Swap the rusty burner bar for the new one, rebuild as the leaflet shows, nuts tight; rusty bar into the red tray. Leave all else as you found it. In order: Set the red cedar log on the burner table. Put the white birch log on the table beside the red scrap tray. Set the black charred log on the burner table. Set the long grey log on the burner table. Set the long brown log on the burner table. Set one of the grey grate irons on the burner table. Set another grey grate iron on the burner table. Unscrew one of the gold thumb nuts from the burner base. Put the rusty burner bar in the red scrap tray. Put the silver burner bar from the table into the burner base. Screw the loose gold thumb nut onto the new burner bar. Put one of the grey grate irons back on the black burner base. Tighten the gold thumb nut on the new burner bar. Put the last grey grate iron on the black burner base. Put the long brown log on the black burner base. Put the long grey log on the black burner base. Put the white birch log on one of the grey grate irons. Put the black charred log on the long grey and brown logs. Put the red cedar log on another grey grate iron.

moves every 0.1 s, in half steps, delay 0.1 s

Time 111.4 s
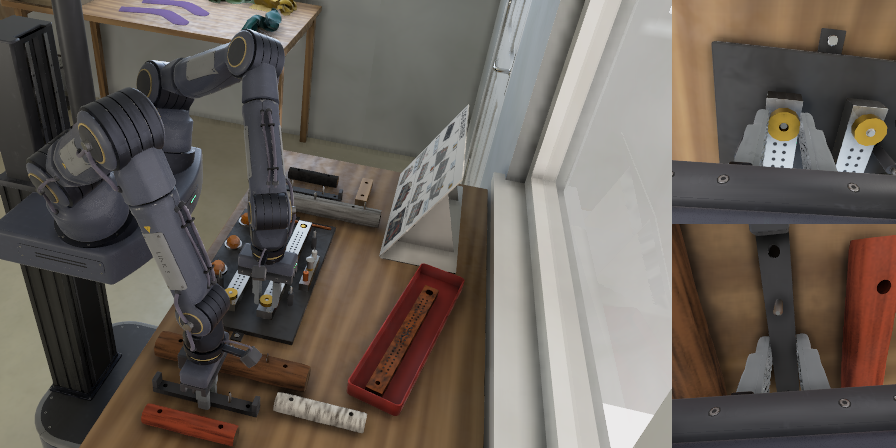C536 R463731423500600500478500402021e436599432 L485719477500600500405500531027e471608535

L496500502500618500500
L496500502500620500500
L496500502500620500500
L496500502500622500500
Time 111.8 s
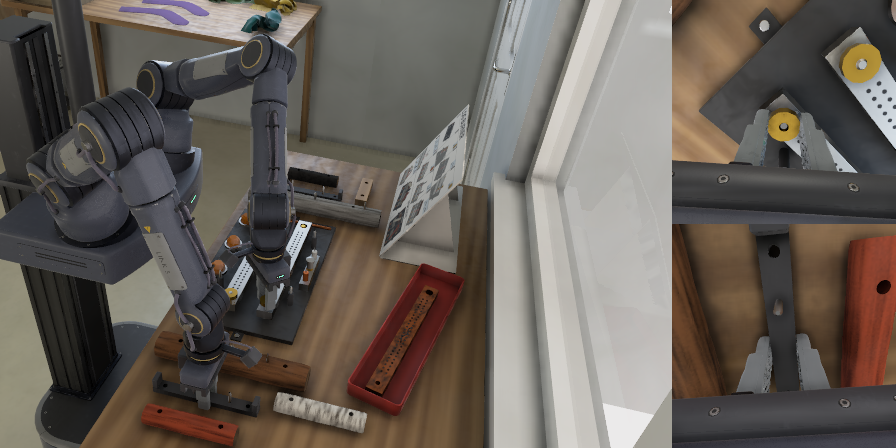C536 R463731423500600500478500402021e436599432 L485719478500600500460500592027e477612539

L498500503500618500500
L498500503500620500500
L498500503500620500500
L498500503500612500500
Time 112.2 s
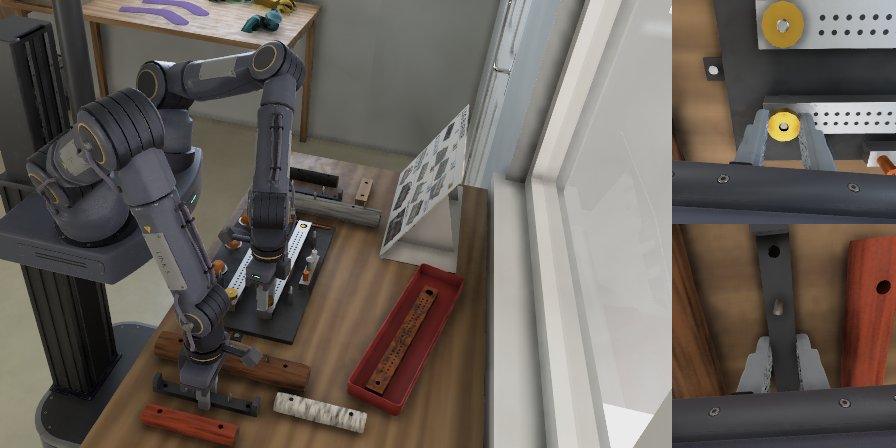C536 R463731423500600500478500402021e436599432 L485719478500600500542500591027e482617543

L498500503500572500500
hold
hold
hold
